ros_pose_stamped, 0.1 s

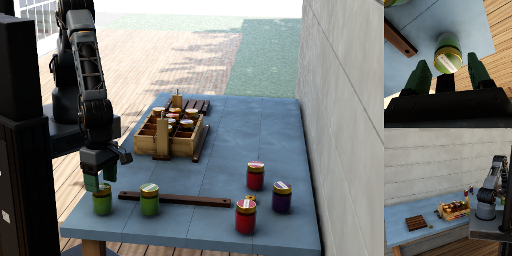R -152 -439 889, 0 0 -100, -96 -27 0, 63. Base. Camera -872 -1470 1492, 67 65 -34, 70 -72 1
pose: {position: {x: -0.1518, y: -0.4392, z: 0.8891}, orientation: {x: 0.797, y: -0.604, z: 0.001, w: 0.000}}
gripper: {position: 0.0632}
base: {forward: 0.0000, left: 0.0000, turn_left: 0.000}

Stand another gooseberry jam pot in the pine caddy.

pose: {position: {x: -0.1519, y: -0.4395, z: 0.8764}, orientation: {x: 0.798, y: -0.603, z: 0.001, w: -0.001}}
base: {forward: 0.0001, left: 0.0000, turn_left: 0.000}
